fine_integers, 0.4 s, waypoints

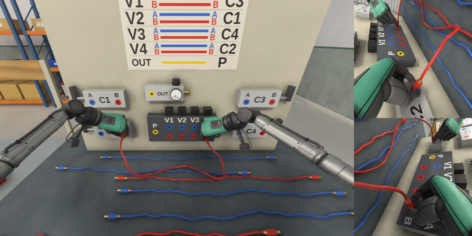R 677 -130 123, 60 -2 -80, 4 100 1, 1, tips 16 36 124, 16 59 126, 7 45 62, -11 44 56, -22 42 51. L 678 237 138, 59 2 -81, -3 100 0, 0, tips 17 -37 124, 16 -59 126, 6 -45 62, -10 -43 56, -22 -42 51. Base. Head 0 22. Camera 137 0 502, 89 0 -46, 0 -100 0
67690,-13042,12259,582,24966,-81,128,1566,3599,12374,1556,5934,12558,666,4519,6221,-1051,4351,5560,-2189,4207,5059,67818,23698,13795,-319,25088,151,42,1744,-3686,12383,1607,-5928,12591,625,-4529,6241,-1006,-4285,5561,-2180,-4160,5089,0,0,0,21,3833

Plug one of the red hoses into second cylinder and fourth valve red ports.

67862,-13136,12173,610,24961,-101,0,2070,7113,10578,2261,2420,10650,662,4524,6259,-1022,4289,5535,-2126,4205,5066,66815,23828,13681,-358,25076,173,0,2032,-7152,10586,2284,-2325,10587,613,-4529,6199,-1019,-4283,5517,-2174,-4216,5037,1,-6,-3,29,3835
